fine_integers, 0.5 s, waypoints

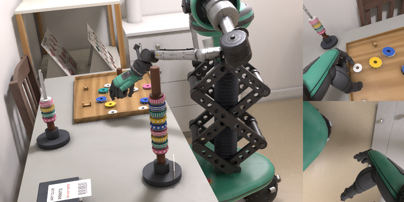R 7 -357 518, -69 16 -70, 60 -42 -68, 96, tips 15 -12 123, 21 106 124, 4 106 125, -13 107 122, -28 104 102. L 442 327 839, 14 -33 -93, -93 -36 -1, 36, tips 15 -12 124, 15 -82 125, 6 -43 74, -10 -41 66, -22 -39 59. Base. Camera 242 1763 1460, 5 -91 -41, -100 -2 -7
694,-35702,51823,-21452,-12673,7561,9600,1495,-1207,12305,2111,10569,12423,396,10635,12531,-1254,10672,12162,-2815,10437,10222,44222,32681,83943,23999,-16488,4535,3583,1526,-1187,12450,1539,-8204,12530,616,-4335,7397,-951,-4058,6591,-2163,-3896,5926,0,0,0

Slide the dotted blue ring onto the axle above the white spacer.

711,-35697,51821,-21448,-12673,7560,9600,1492,-1200,12307,2112,10562,12425,393,10631,12533,-1256,10666,12164,-2816,10434,10224,35391,23330,79509,20226,-20244,3810,3590,1528,-1332,12449,1541,-8064,12530,618,-4349,7350,-952,-4062,6554,-2141,-3902,5921,-6,20,4
